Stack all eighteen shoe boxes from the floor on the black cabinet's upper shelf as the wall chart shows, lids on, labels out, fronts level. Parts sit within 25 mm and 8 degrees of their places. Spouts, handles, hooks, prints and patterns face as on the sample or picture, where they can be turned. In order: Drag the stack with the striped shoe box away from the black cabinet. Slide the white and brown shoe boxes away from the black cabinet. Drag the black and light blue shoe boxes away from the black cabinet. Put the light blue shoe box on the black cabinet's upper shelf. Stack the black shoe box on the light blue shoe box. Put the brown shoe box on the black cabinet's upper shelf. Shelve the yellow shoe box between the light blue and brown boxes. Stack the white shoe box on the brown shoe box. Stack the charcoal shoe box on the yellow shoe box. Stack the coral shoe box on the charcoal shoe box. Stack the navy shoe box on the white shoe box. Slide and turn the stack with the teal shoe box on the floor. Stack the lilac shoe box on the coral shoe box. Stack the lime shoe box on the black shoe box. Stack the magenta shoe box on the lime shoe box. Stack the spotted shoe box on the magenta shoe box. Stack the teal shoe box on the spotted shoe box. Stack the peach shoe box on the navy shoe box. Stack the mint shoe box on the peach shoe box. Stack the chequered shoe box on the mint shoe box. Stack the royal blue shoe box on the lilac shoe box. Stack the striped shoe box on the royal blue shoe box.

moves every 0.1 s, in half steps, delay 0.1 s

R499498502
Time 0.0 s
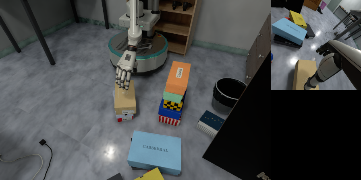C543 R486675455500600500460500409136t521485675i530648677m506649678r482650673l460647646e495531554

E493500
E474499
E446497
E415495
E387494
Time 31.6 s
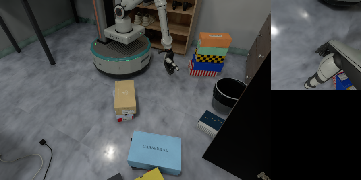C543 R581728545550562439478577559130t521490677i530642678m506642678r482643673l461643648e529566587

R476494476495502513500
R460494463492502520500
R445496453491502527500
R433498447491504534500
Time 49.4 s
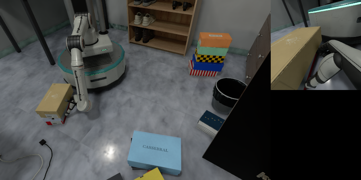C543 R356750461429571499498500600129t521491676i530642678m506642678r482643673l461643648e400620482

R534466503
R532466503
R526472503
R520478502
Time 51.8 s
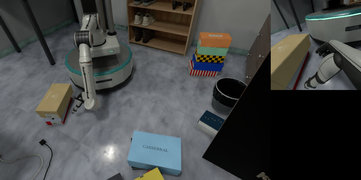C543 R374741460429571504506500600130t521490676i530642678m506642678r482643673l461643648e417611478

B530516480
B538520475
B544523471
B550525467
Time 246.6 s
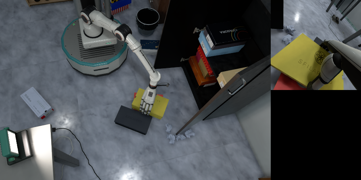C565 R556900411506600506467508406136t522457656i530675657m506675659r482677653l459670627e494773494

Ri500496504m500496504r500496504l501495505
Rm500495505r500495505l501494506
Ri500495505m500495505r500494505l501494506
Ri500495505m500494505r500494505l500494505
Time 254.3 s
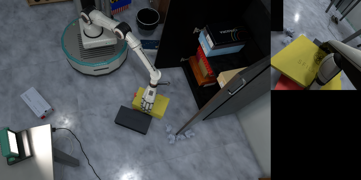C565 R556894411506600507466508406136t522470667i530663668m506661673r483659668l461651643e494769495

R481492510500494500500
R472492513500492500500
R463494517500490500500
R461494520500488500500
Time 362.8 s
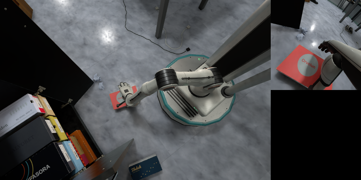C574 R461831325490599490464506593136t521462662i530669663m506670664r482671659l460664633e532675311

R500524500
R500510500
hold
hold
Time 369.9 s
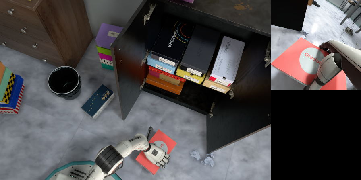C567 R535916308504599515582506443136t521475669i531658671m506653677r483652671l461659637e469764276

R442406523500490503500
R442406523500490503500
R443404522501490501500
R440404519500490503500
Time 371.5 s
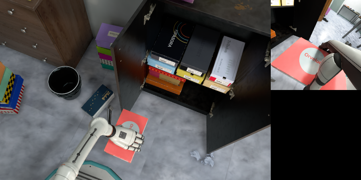C567 R486836319500599516595505468136t522474668i530657671m506653677r483651671l461659637e422726230

R475454500
R486474500500498503500
hold
hold
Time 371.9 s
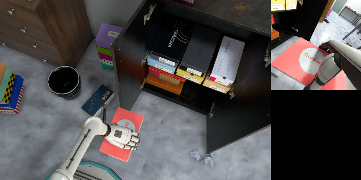C567 R481828319499599515595506471136t522474668i530657671m506653677r483651671l461659637e419726223

Rt497512503i499487505m501486502r500491503
hold
R500492500
R500484500i499485505r501489503e500488500
R500472500e500476500
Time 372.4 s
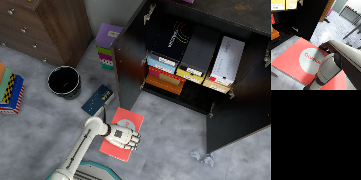C567 R481828319498599515595506471136t522474668i530658671m506653677r482651672l461659637e419726223

R500462500e500464500
R501452499e499460499
R501442499e499458496
R499448499e499460496
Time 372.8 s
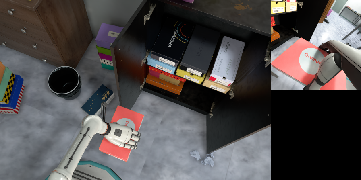C567 R481821320498599515595506471136t523473668i530657671m506652677r482651672l461659637e419719223

R499456499e499460499
R501460499e500460500
R501456499t495513503e500460500
R500458500e500460500
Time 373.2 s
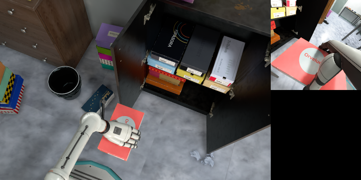C567 R481811319498599516595506471136t523473668i530657671m506652677r482651672l461659637e419711222

R500458500e500460500
R500456500e500460500
R499456499e499460499
R499458499e499460499
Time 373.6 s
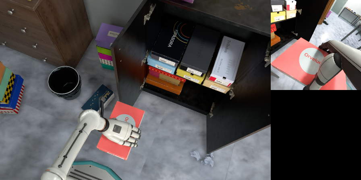C567 R481802320498599515595506471136t523474668i530657671m506652677r482651672l461659637e419702222

R500460497e500460500
R501458499e500460500
R501456499e500460500
R500456500e500460500
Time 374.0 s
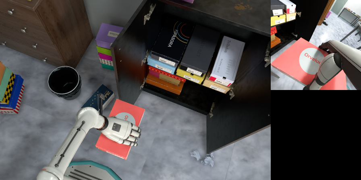C567 R481793319498599515595506471136t523474668i530657671m506652677r482651672l461659637e419693222

R500462500t494513503i499486505m502486502e501458501
R500474500e501464504
Re501480504
R500494497
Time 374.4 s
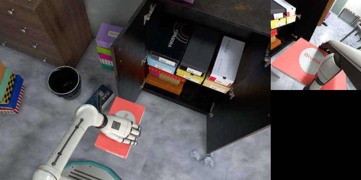C567 R481786320498599515595506471136t523473668i530658671m506652677r482651672l461659637e419684223

hold
hold
hold
hold
B503498499
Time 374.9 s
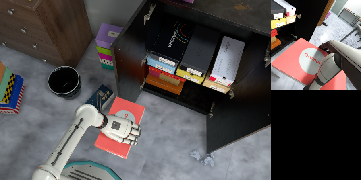C567 R481786319498599515595506471136t523473668i530658671m506652677r482651672l461659637e419684223

B510494498
B519488497
B527482496
B534478494
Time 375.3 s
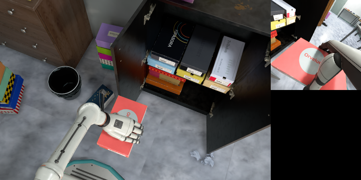C567 R485786322499599516595506470136t522473668i530658671m506652677r482651672l461659637e423684226

B540473493
B545470492
B550467491
B553465490
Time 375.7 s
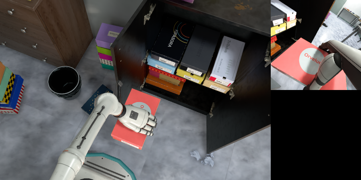C567 R504786333499599516595506468136t522473668i530658671m506652677r482651672l461659637e439684238

B555464490
B558462490
B557463490
B555464490
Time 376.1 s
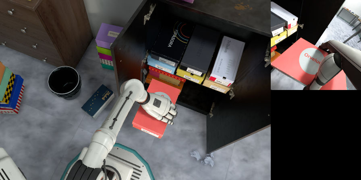C567 R531786348499599516594506466136t522473668i530658671m506652677r482651672l461659637e463684255

B551466490
Rt494513503i500486505r501490503 B549468491
B544471492
B537475494
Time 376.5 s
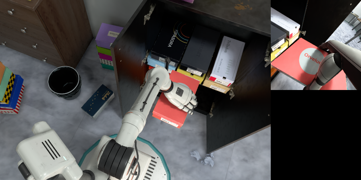C567 R557786361499599516593506463136t522473668i530658671m506652677r482651672l461659637e486684270

B530480495
B523486496
B515491497
B507495498
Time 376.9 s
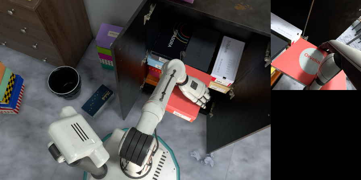C567 R572786369499599515592507461136t522473668i530658671m506652678r483651673l461659637e500684279

hold
hold
hold
hold
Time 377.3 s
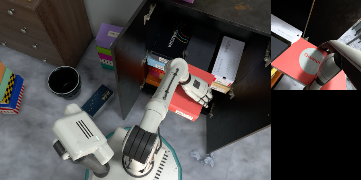C567 R574786369500599516592506461136t522473668i530658671m506652678r483651673l461659637e502684280

R492482501500498500500
R482466500500496500500
R475450502500494500500
R469448503500494500500
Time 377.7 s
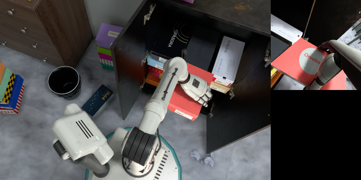C567 R572782370500599516592506462136t522473668i530658671m506652678r483651673l461659637e501684278

R472452502500494500500
R476460501499496502500
R488476498
hold
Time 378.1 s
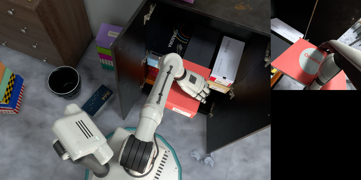C567 R566773370500599515594506466136t522473668i530658671m506652678r483651673l461659637e500684272

hold
R500498500
hold
hold
hold
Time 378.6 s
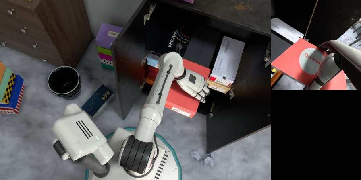C567 R566772370499599515594506466136t522473668i530658671m507652678r483651673l461659637e500684272

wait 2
R503498505503498500500
R505498512504498498500
R510496522504500498500
R515496531505500497500
R519498542507500498500
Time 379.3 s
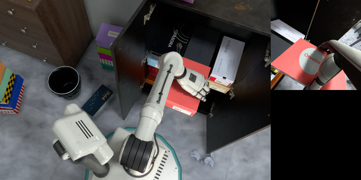C567 R567772373500598517594506467136t522473668i530658671m506652678r483651673l461659637e500684274

R521498549
R523500556504500498500
R525502560
R527502562
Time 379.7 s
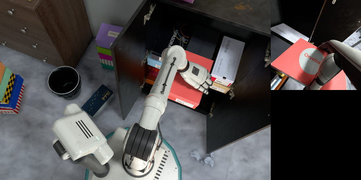C567 R572773384501598520594506467136t522473668i530658671m507652678r483651673l461659637e504684283

R527502562
R526502559t495513503i500485505m500487502r501490502
R525502560
R525502560
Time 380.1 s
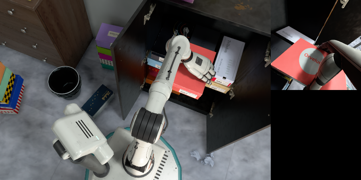C567 R578774398501598520594506467136t522473668i530657671m506652678r483651673l461659637e509685297

R525502560
R528500560
R528500560
R525502560
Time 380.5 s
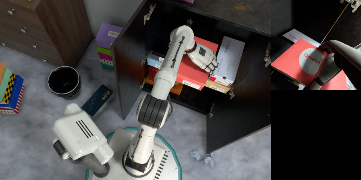C567 R584776412501598520594506467136t522473668i530657671m506652678r483651672l461659637e514690311

R525502560
R525500557
R525500555
R523500553
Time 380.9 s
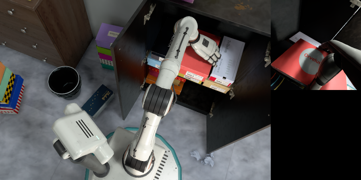C567 R589777425501598520594506467136t522473668i530657672m506652678r483651672l461659637e519696323

R520500548
R519500542
R516500537
R513502532
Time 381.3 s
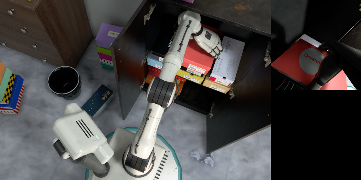C567 R594778436501598520594506467136t522473668i530657672m506652678r483651672l461659637e523704333

R512502526
R509502518
R505500509
R502496504
